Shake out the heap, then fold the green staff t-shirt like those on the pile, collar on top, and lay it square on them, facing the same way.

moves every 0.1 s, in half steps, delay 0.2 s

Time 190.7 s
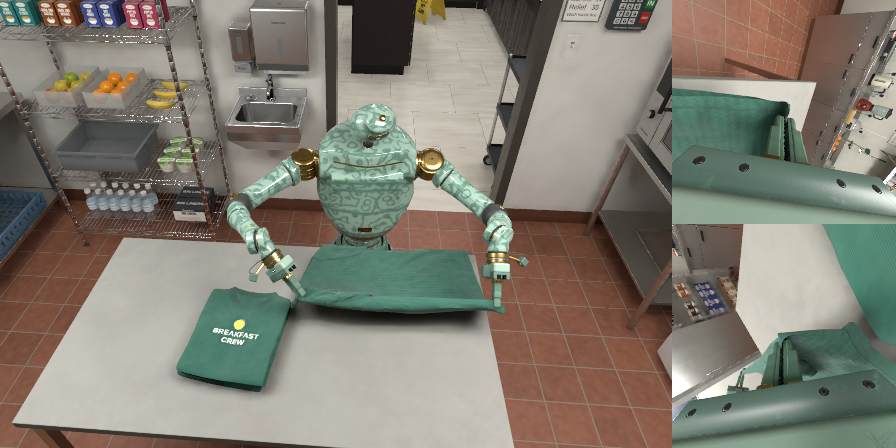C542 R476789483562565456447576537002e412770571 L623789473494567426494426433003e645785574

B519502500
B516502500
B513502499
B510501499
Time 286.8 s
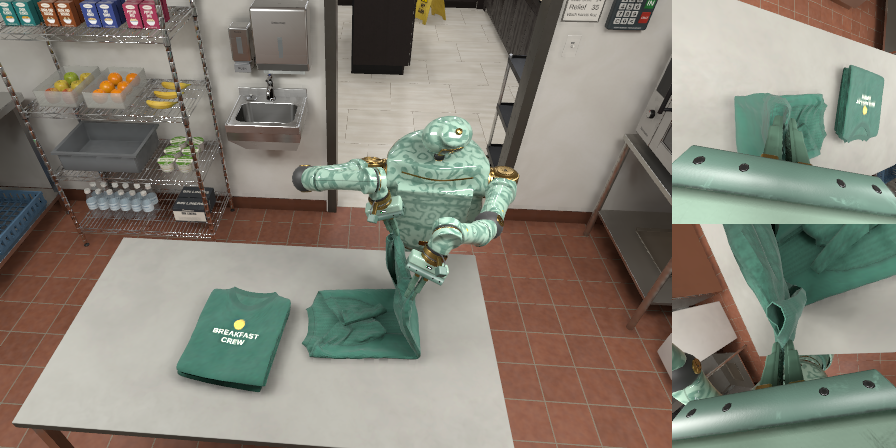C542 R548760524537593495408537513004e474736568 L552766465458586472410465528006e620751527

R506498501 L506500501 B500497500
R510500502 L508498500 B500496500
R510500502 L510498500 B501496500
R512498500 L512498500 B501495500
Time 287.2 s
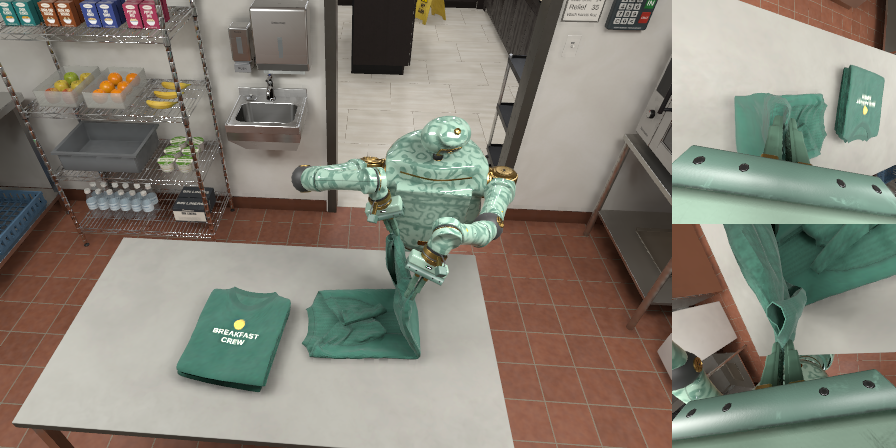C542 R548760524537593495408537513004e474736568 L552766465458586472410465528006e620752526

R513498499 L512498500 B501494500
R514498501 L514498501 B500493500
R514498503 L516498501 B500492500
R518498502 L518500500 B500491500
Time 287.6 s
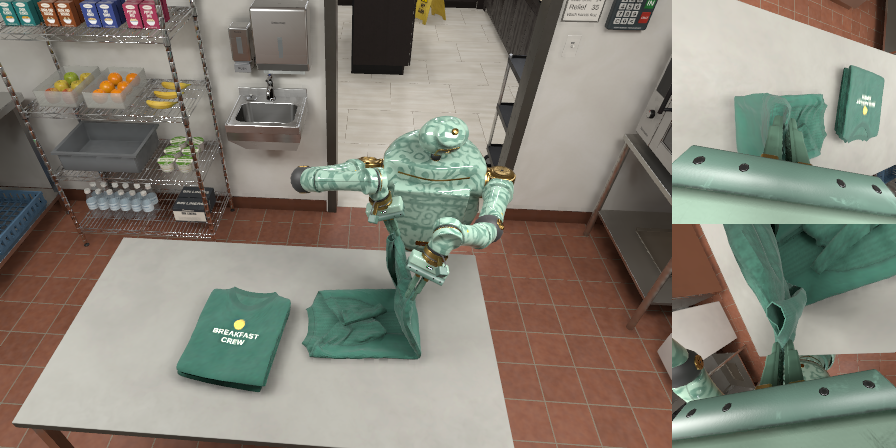C542 R548760524537593495408537513004e473736566 L552766465458586472410465528006e620753525

R520498500 L518500500 B501491500
R518500500 L518498500 B501490500
R520500500 L520498500 B501490500
R522498501 L522498501 B501489500
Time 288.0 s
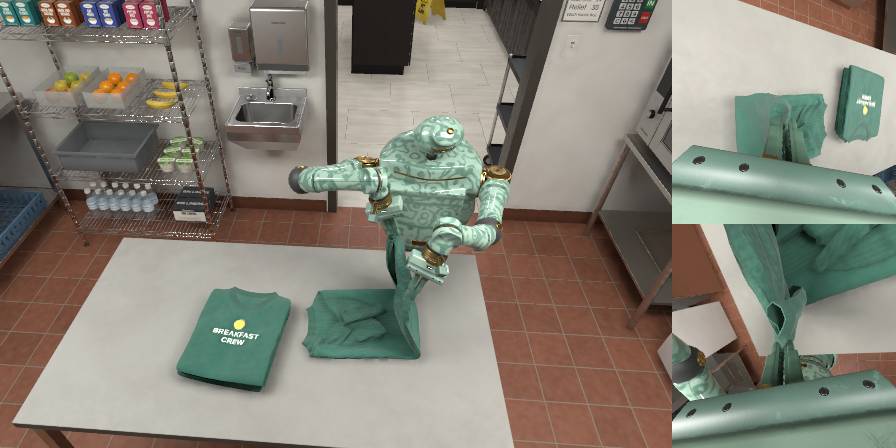C542 R548760524537593495408537513004e471735565 L552766465458586471410465528006e620756524

R524498501 L525500499 B501489500
R525498499 L525500499 B501488500
R525498499 L525498499 B501487500
R526498501 L527498499 B501486500
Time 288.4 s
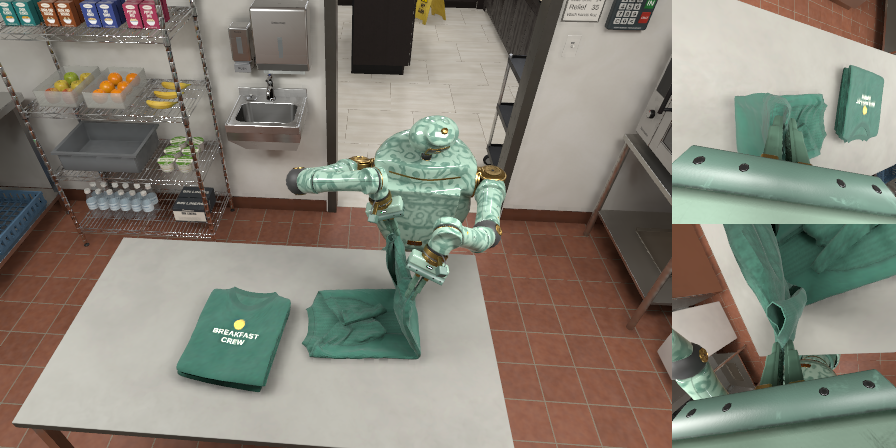C542 R548760524537593495408537513004e470734563 L552766465458586471410465528006e619758523

R528498502 L527500499 B501486500
R529498500 L529500500 B501486500
R529498498 L529498500 B501486500
R531498498 L531498498 B501485500
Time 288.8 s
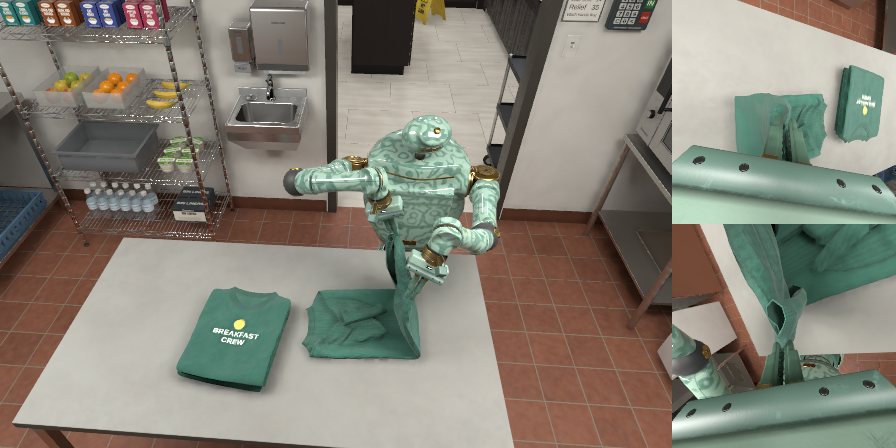C542 R548760524537593495408537513004e467733559 L552766465458586471410465528006e617760522

R531498500 L531498498 B501484500
R531500500 L531500500 B501484500
R533500501 L533500501 B501484500
R535498499 L533498499 B502484500
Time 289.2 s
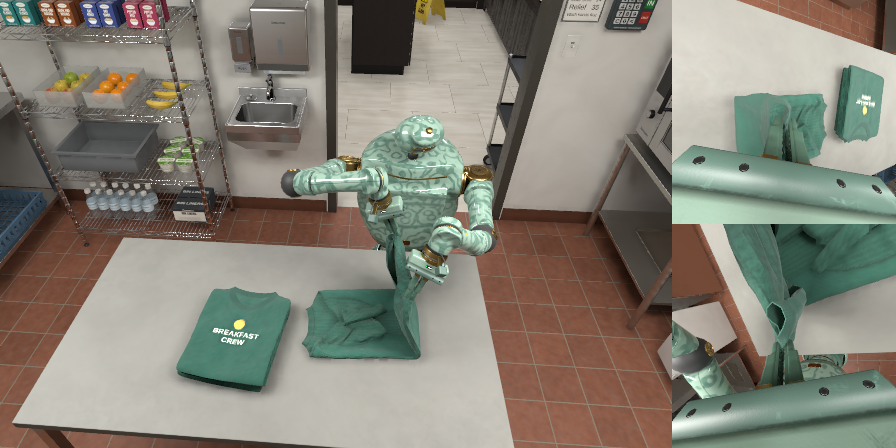C542 R548760524537593495408537513004e465732557 L552766465458586471410465528006e616762522

R535498499 L535498499 B502483500
R533498499 L535500499 B501483500
R533498501 L533500499 B501483500
R536496501 L535498499 B501482500
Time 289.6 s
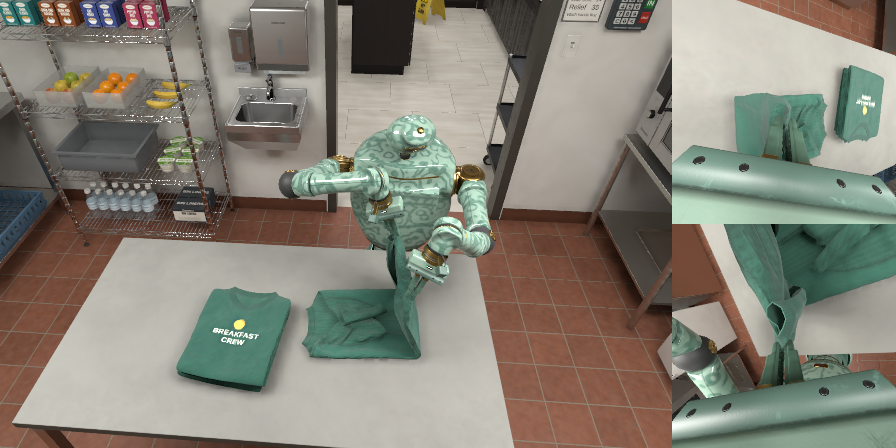C542 R548760524537593495408537513004e464732554 L552766465458586471410465528006e615763521

R537498500 L537498498 B501482501
R533500499 L535498499 B501482501
R535498499 L535498499 B502482500
R537498500 L535498499 B502482500
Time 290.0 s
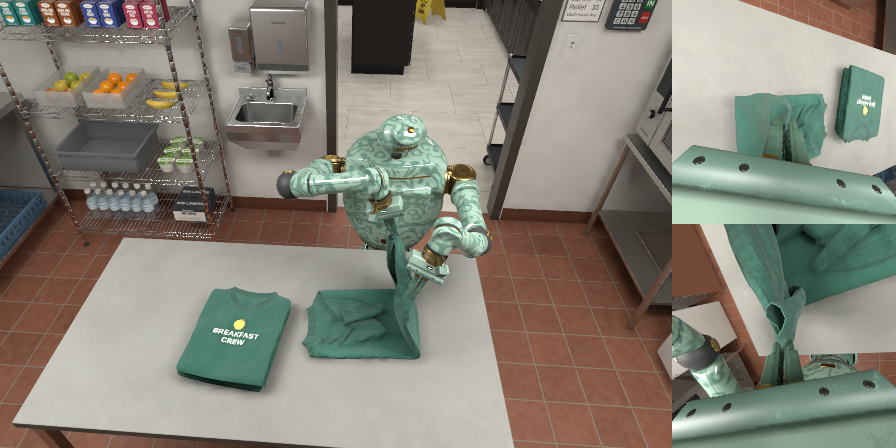C542 R548760524537593495408537513004e463730552 L552766465458586471410465527006e613765522

R535498499 L535500499 B501483500
R537500500 L537500500 B501482500
R537498500 L535498501 B501482500
R535498499 L535498497 B502482500
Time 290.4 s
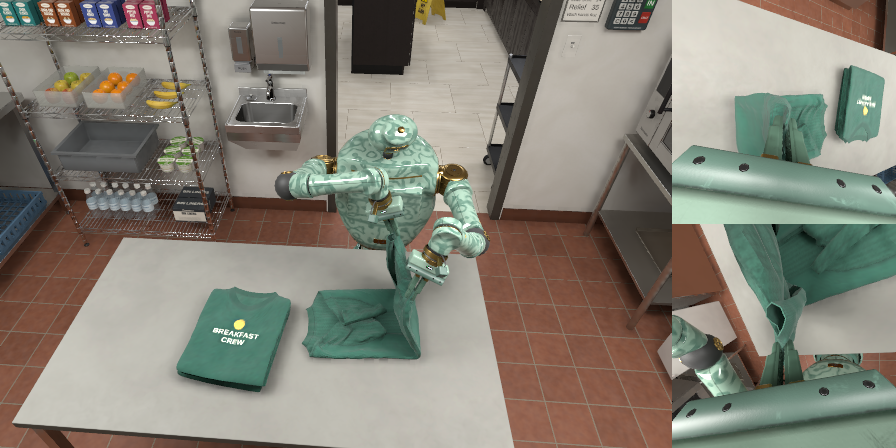C542 R548760524537593495408537513004e462730550 L552766465458586471410465528006e611766523

R533498499 L535500497 B502483500
R535498499 L535500499 B501483500
R535498499 L535498499 B501483500
R535498501 L533496501 B501483500
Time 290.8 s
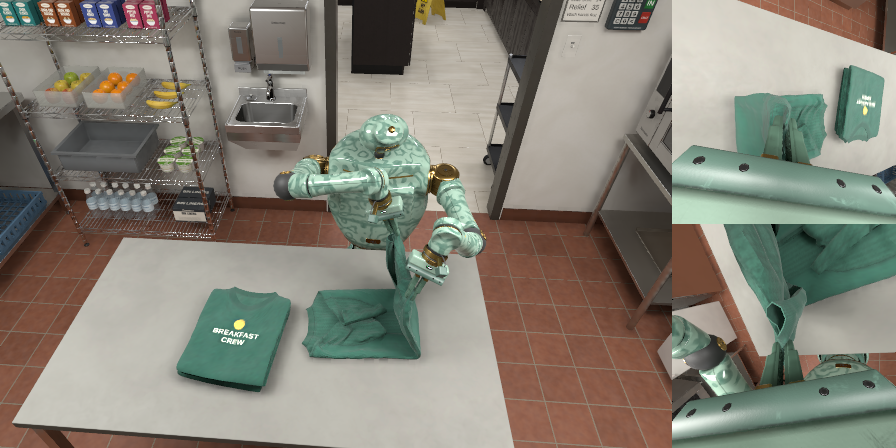C542 R548760524537593495408537513004e461729549 L552766465458586471410465528006e609766523

R533498501 L533498499 B501483500
R533498499 L535500499 B501483500
R533498501 L533498501 B502483500
R533500501 L531498498 B501484500
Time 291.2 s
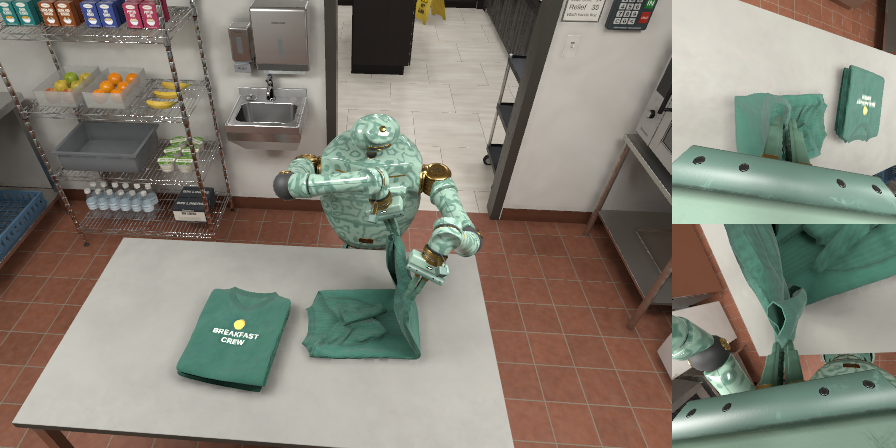C542 R548760524537593495408537513004e461728548 L552766465458586471410465527006e606767525

R529500498500500498500 L529500498 B501485500
R531498500 L531498500e512504502 B501485500
R531498500 L529498500 B501485500
R527498499 L527500499 B501486500
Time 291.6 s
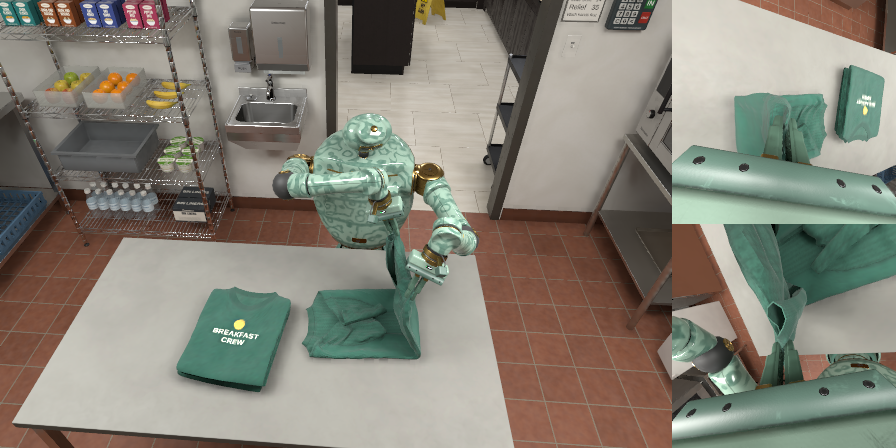C542 R548760524537593495408537513004e461728548 L552766465458586471410465527006e604767526

R527498499 L529498500 B501486500
R529498500 L529498500 B501487500
R524498501 L525498499 B501487500
R522498501 L523500499 B501488500
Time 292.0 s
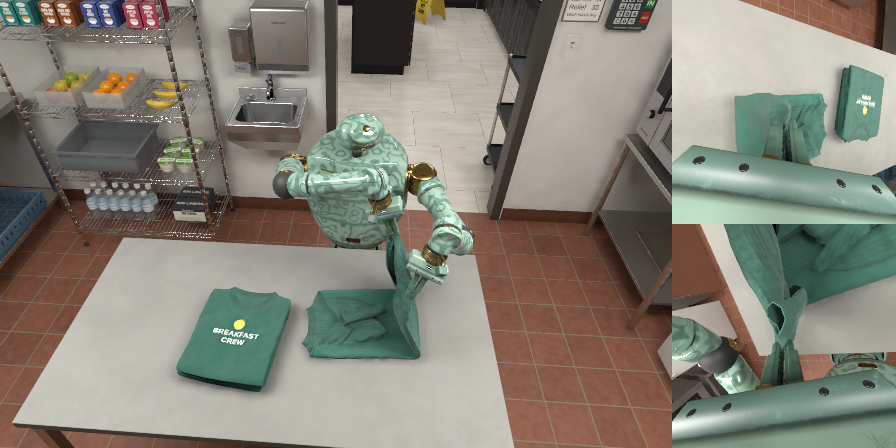C542 R548760524537593495408537513004e461728549 L552765465457586471411465528006e600767528

R523500499 L523500499 B501488500
R522500501 L522498501 B501489500
R522498501 L522498501 B501490500
R520498500500500500500 L518498500 B501490500
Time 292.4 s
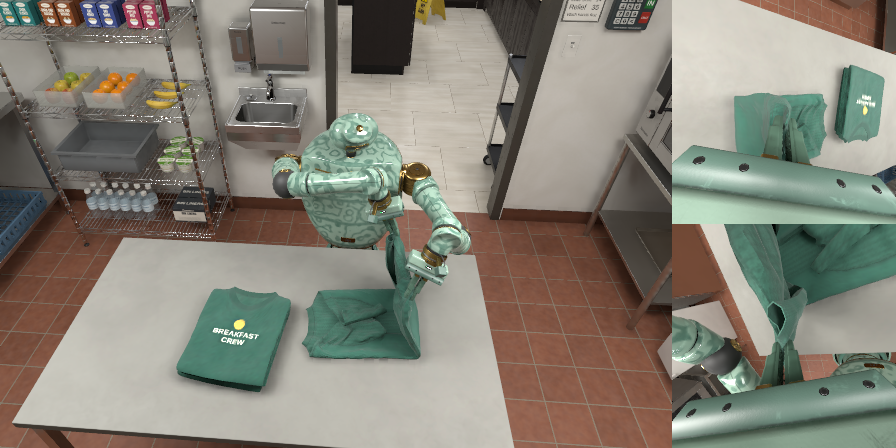C542 R548760524537593495408537513004e461728549 L552766465458586471410465528006e598767529

R518498502 L518498500 B501491500
R514498501 L516498501 B501491500
R514498501 L514498501 B500492500
R514498501 L514498501 B500493501
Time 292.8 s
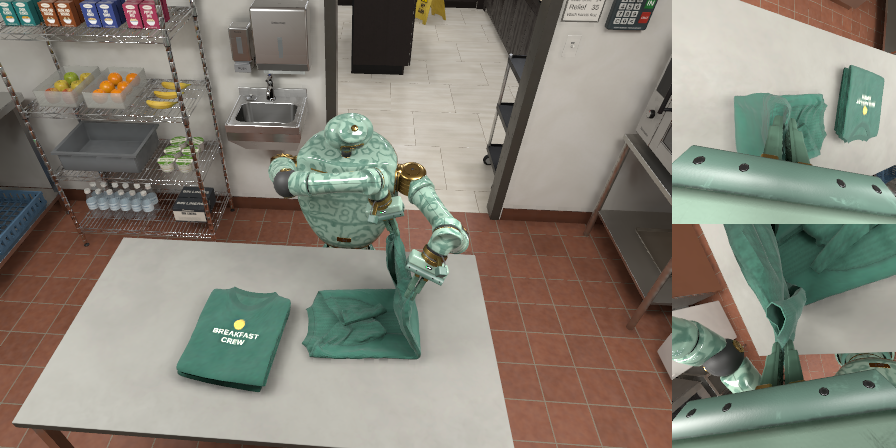C542 R547760524537593495408537513004e461727550 L552766465458586471410465528006e596767530

R512498500 L512498500 B500494500
R512498500 L512498500 B501494500
R510500500 L508500500 B501495500
R508498502 L506498501 B500496500
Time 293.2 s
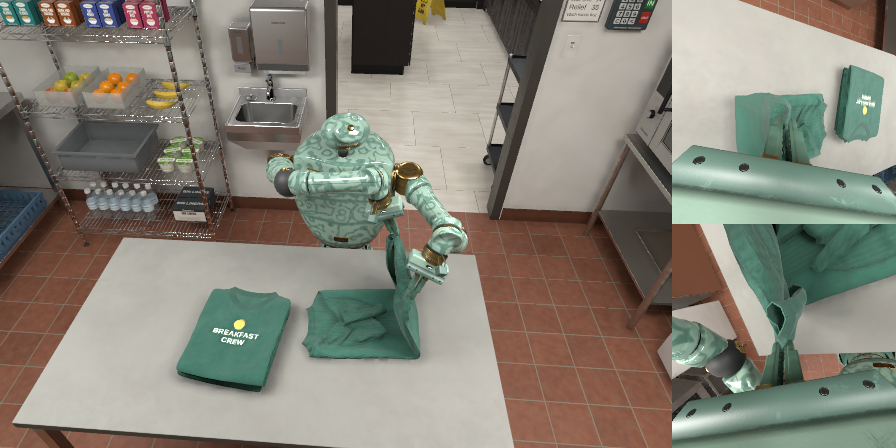C542 R548760524537593495408537513004e461727551 L552766465458586471410465528006e595767531

R508498502 L508498502 B500497500
R505498503 B500498500
L504500501 B500498500
R502500500
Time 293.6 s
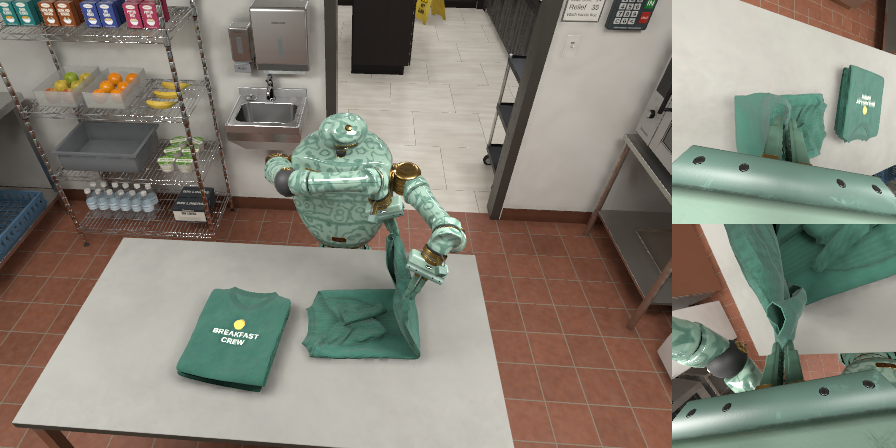C542 R548760524537593495408537513004e462727552 L552765465458586471410465527006e594767531

hold
hold
R500498502
hold
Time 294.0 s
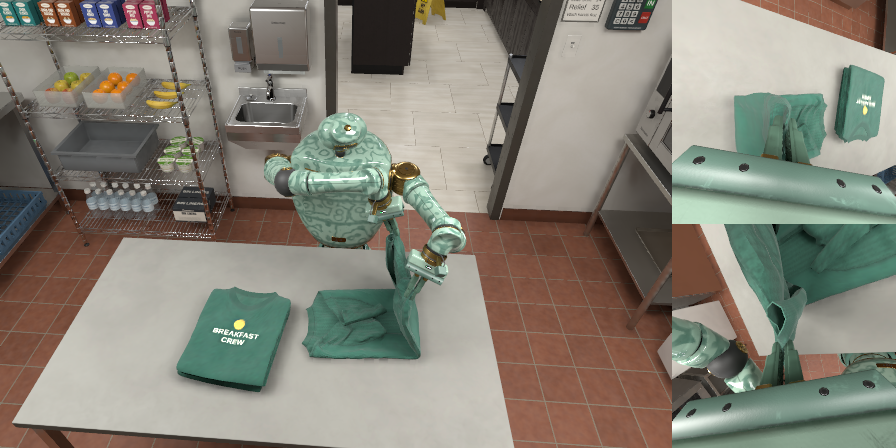C542 R548760524537593495408537513004e462728552 L552766465458586471410465527006e594767531

hold
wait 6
R492506500 L492506500498500498500
R482514500 L482512500499498494500
R470524498 L470522498498496489500
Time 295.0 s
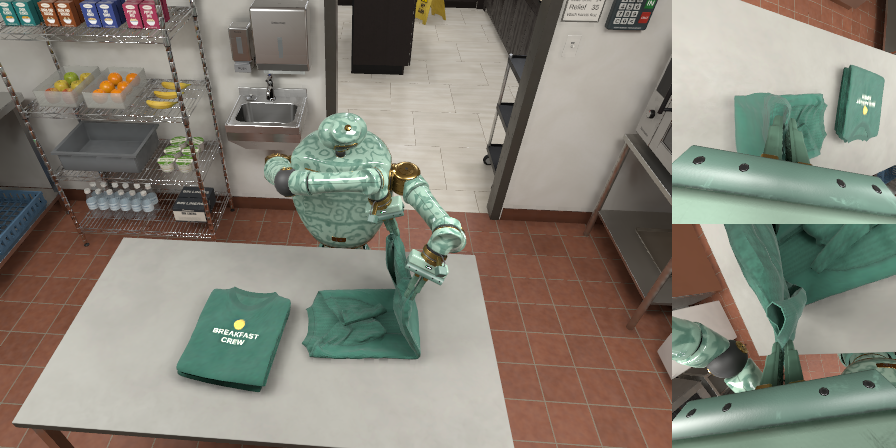C542 R547760524537593495408537513004e461728551 L552766465458586471410465527006e593767531

R462528496 L462528496497494487500
R460532496 L460532496497494485500
R460534496 L460532496497494485500
R460536496 L460530496497494485500
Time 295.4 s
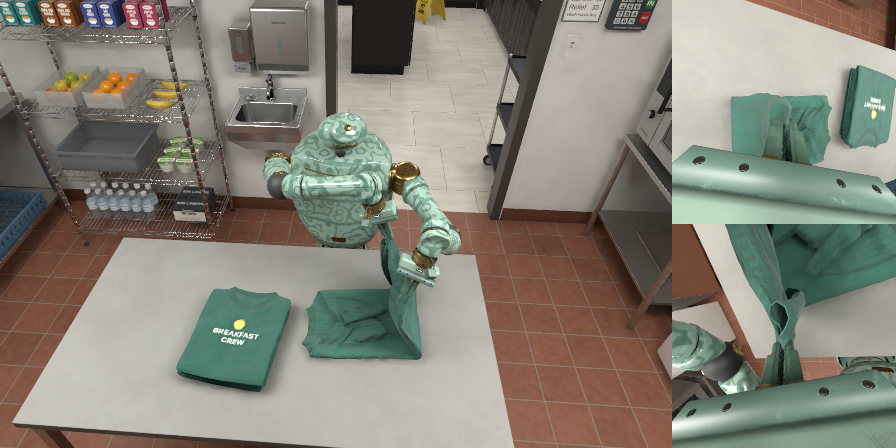C542 R541765523537593495408537513004e452731548 L545771464466588469407473525006e589770530

R460534496 L462530496497494487500
R462534496 L462532496499496487500
R462534496 L462532496499496485500
R462536496 L462532496497494485500
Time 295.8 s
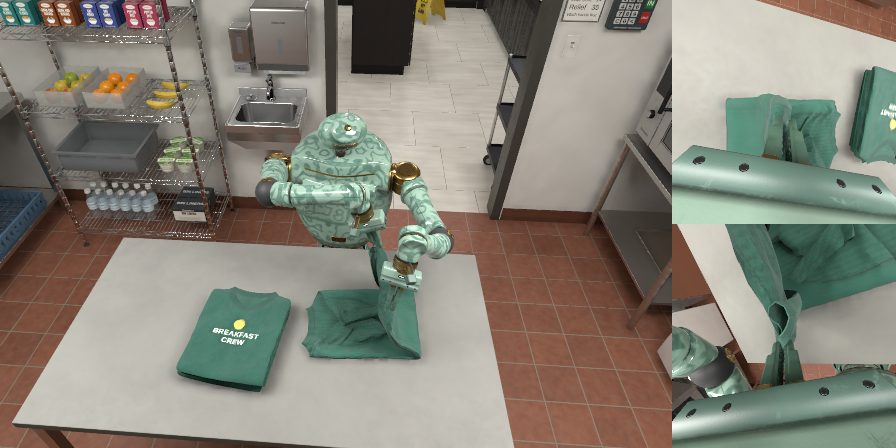C542 R534772522537593495408537513004e445735547 L538777463475591466404482521006e585772529

R462536496 L462532496497494485500
R462536496498500498500 L462532496497494487500
R464534497 L462532494497494487500
R464534497501500496500 L464532495497494487500
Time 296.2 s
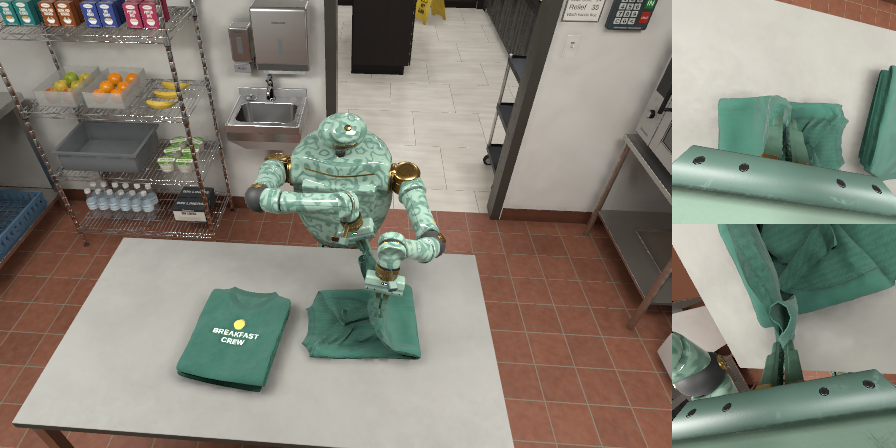C542 R525781521537593495408538513004e434741545 L529786462488593464402493517006e575774527

R464536495 L464532497497496487500
R464538495499500496500 L462534496497496487500
R466538497 L464532497499496487500
R466536497498500498500 L464532497499494487500
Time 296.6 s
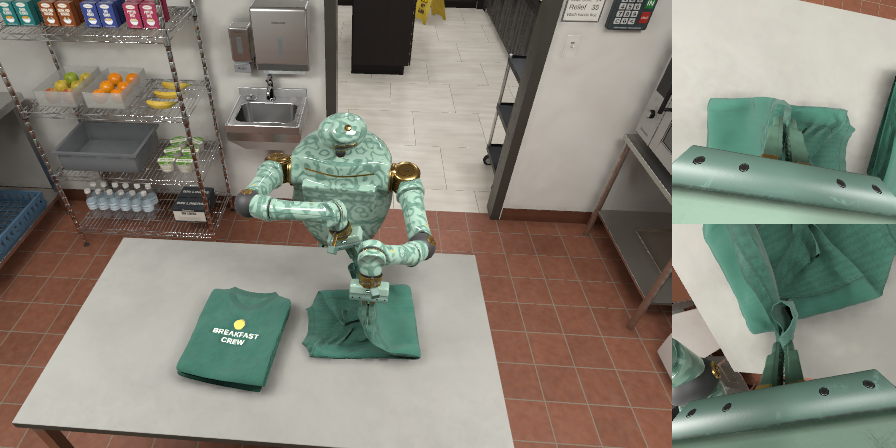C542 R518788520539592495409540513004e427745545 L522792461496593463401502514006e569775526

R466536495498500498500 L464532495497494487500
R466538495501502496500 L464534495497496487500
R466540495501502496500 L464534497497496487500
R466540497499500496500 L466532497497494487500
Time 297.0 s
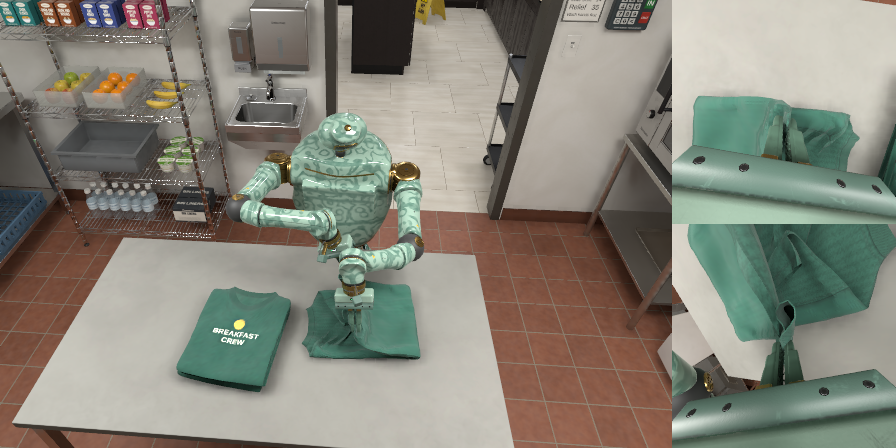C542 R511796519541591494410542512004e419751546 L514799460507592462401511510006e560776526

R468538497497500495500 L466532497497494487500
R468538495499500494500 L466532495497494487500
R468540495499500494500 L466534495497494487500
R468542495499500494500 L468534497497494487500
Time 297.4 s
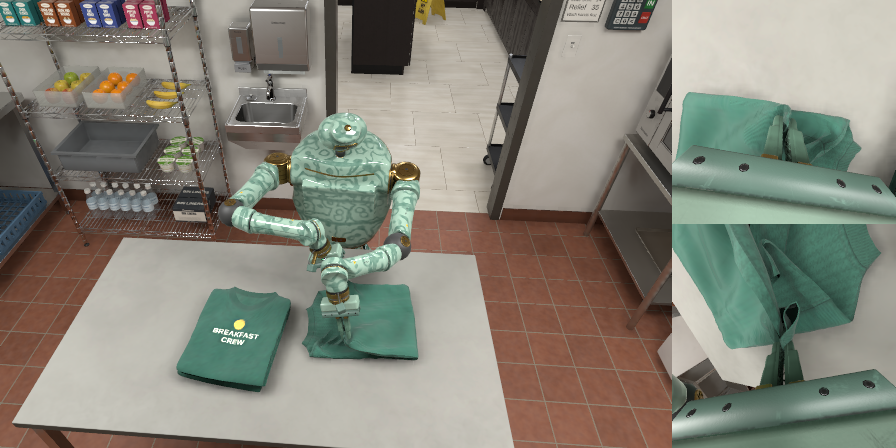C542 R503806518545589493412545513004e410760549 L506808458519590461403522505006e546775528

R470540496499500494500 L470530498497496487500
R476532497499500496500 L474524499498496489500
R482522498498500498500 L482518498498496491500
R490510500
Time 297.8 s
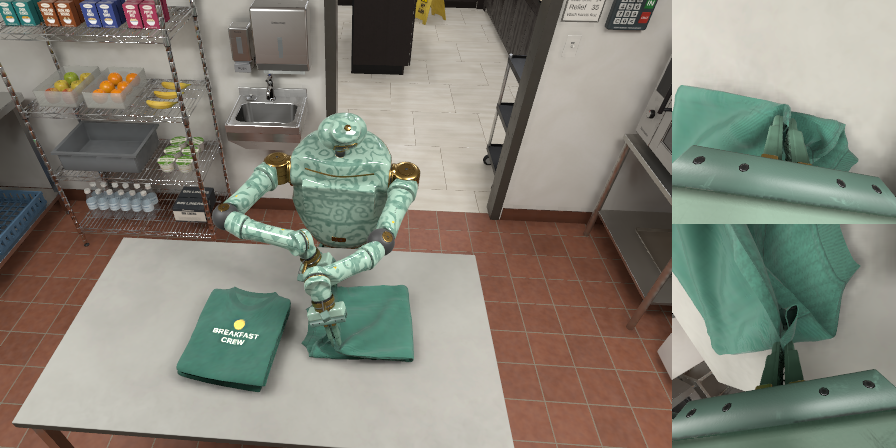C542 R496815516549587494414549512004e404766553 L499815457529587460405532501006e531772533

hold
hold
hold
R500500502 L498500502
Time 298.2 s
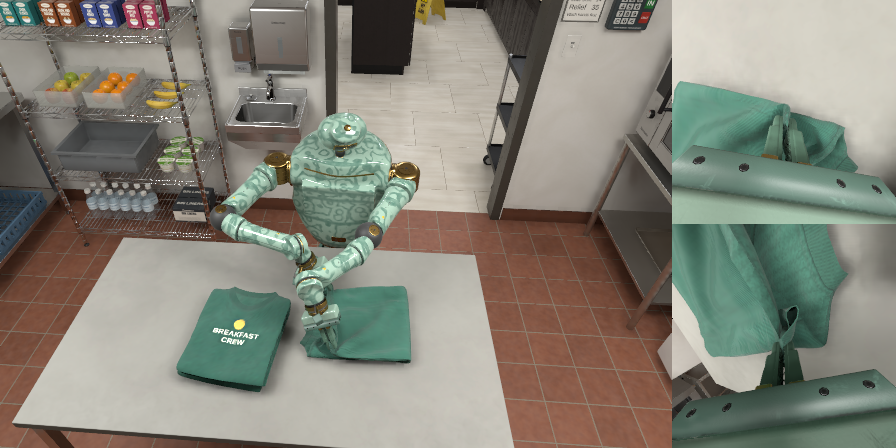C542 R494817516549587493414550512004e403767554 L497817457532586460406534499006e527770535

R498500502500500498500 L495500503500502502500
R493502503 L493500505497502504500
R487504501498500498500 L489504504495502505500
R484506501499500496500 L483506505494504507500
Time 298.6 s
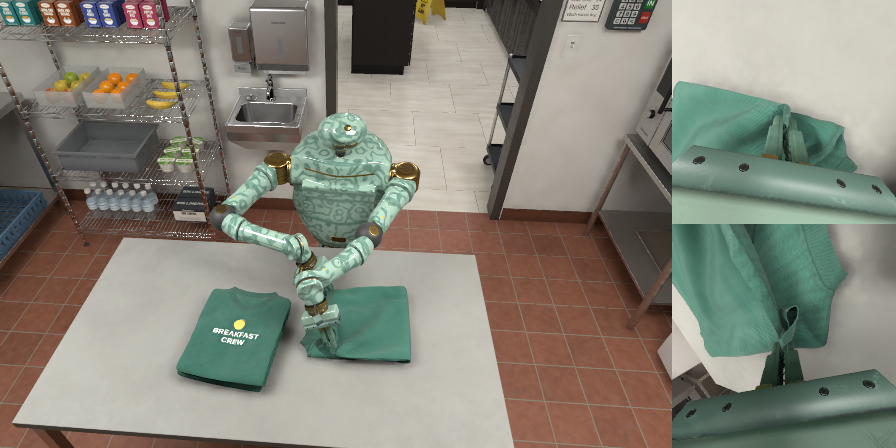C542 R494817516550587493414550512004e402767554 L497817457531586460406534500006e527771534

R480506500 L480506506494504509500
R481506502498500498500 L480504506494504509500
R485506501498500498500 L487504505494504507500
R489504502 L489502506497502505500
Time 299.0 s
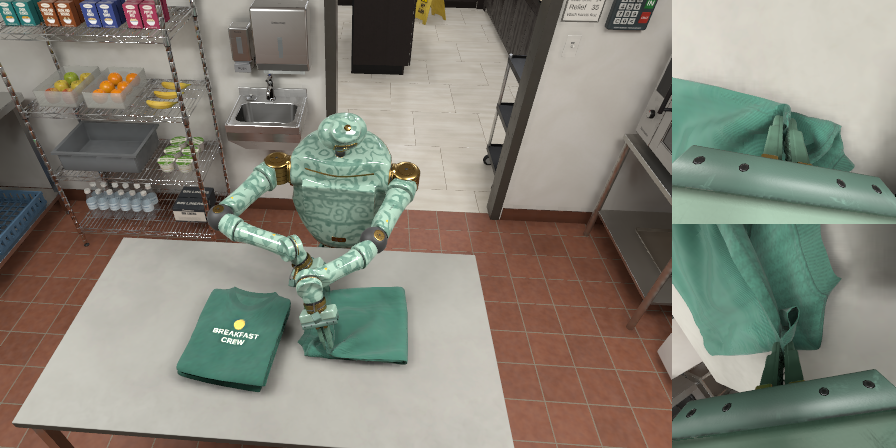C542 R490818516552585493415552512004e398769557 L493819458525586455404528501006e533776533

hold
L498500502500500502500
hold
hold
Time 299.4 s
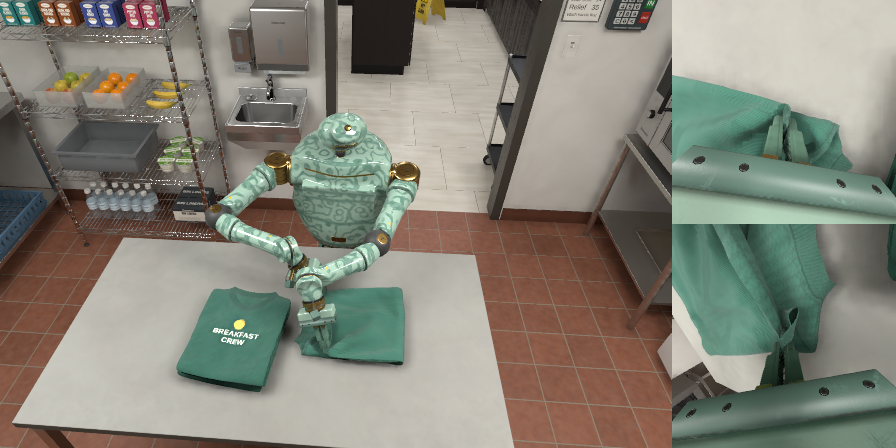C542 R489819516552585492416553512004e397770558 L491819459522586453403526502006e534777532

hold
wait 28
R500498500500500500526 L500498500500500500524
hold
hold
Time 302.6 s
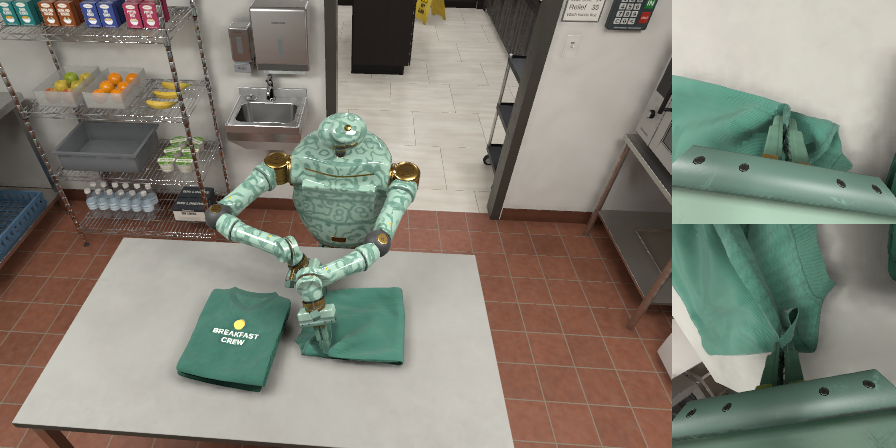C542 R489819516552585493416553512007e397770558 L491819459521586453403525502007e534777532

hold
hold
R500500502
hold
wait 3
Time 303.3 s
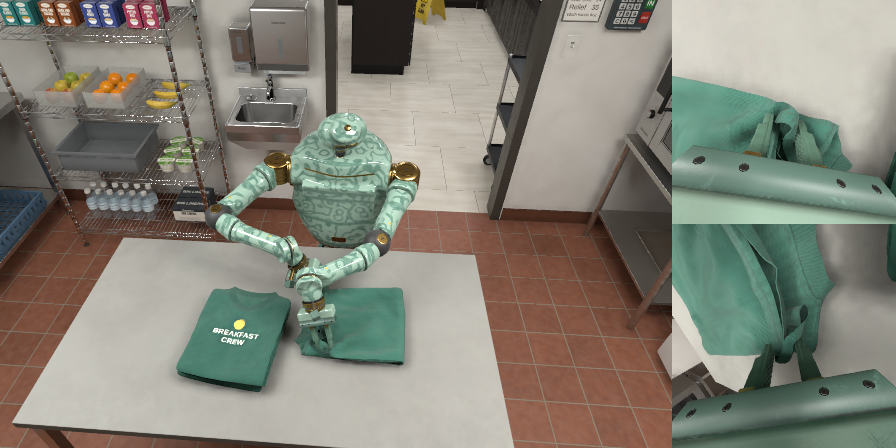C542 R488819516552585493416553512030e397770558 L491819459521586453403525502030e534777532

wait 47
R493490503 L498488508
R483478505500500500503 L492478517500500500503
R474462505 L489462524
R472452506500500500507 L490452529500500500507
R483446505500500508500 L496444522507502504500
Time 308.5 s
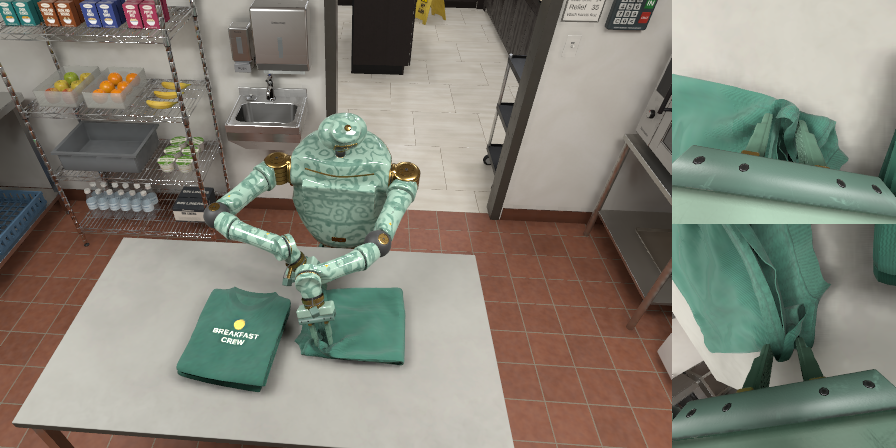C542 R485815517552585492416553512033e395768559 L490815462521586453403525502033e535777532

R497442504503500517507 L503444513515502505506
R518446502504500521500 L517446506519502508500
R531452500504500521504 L526452501521504508505
R539460498504500521500 L535460497519504508500
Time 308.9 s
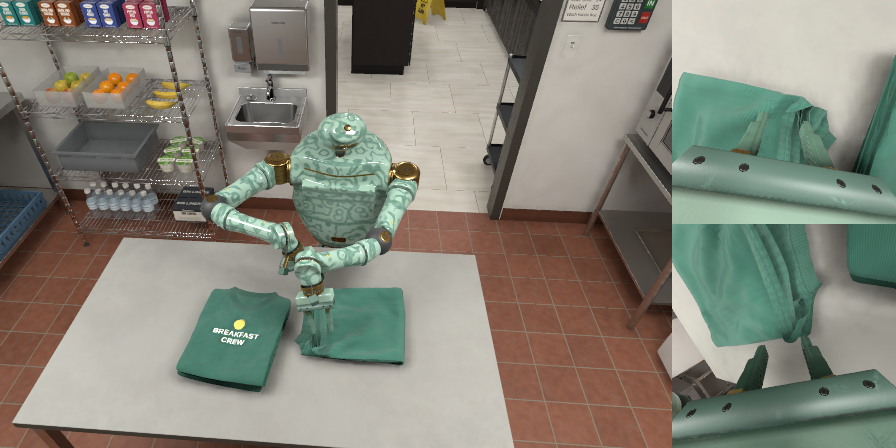C542 R483805517546589493412546513046e395761559 L490805465518589459403522505046e535773531

R545466499504500519505 L538466496517502506504
R551472498503500517500 L540472494515500505500
R554474497501500515503 L540474494513502505504
R556478497501500513500 L543480491513502505500
